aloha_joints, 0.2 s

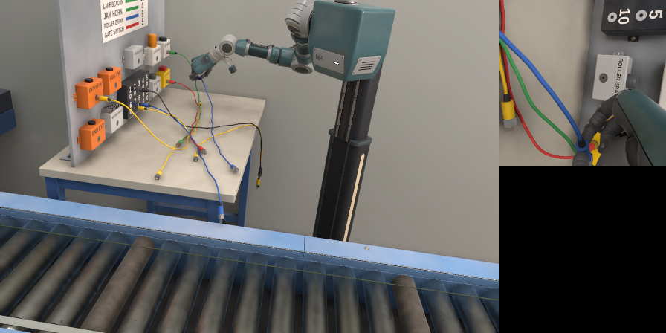R joints -49 31 65 103 45 -51 -50, 150 -701 965, -18 -66 -73, 98 -8 -18, 3, tips 17 33 107, 18 58 109, 7 45 63, -10 43 56, -22 42 51. Torso joints 804. Base. Camera 1139 988 1486, -56 -71 -43, -81 58 9
[-0.858, 0.535, 1.134, 1.806, 0.784, -0.894, -0.873, 0.03, 0.017, 0.033, 0.107, 0.018, 0.058, 0.109, 0.007, 0.045, 0.063, -0.010, 0.043, 0.056, -0.022, 0.042, 0.051, 0.804, 0.000, 0.000, 0.000]

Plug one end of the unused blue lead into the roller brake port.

[-0.843, 0.592, 1.137, 1.780, 0.930, -0.919, -1.060, 0.00, 0.020, 0.055, 0.093, 0.023, 0.037, 0.094, 0.006, 0.045, 0.063, -0.010, 0.043, 0.056, -0.021, 0.041, 0.051, 0.804, 0.000, 0.000, 0.000]
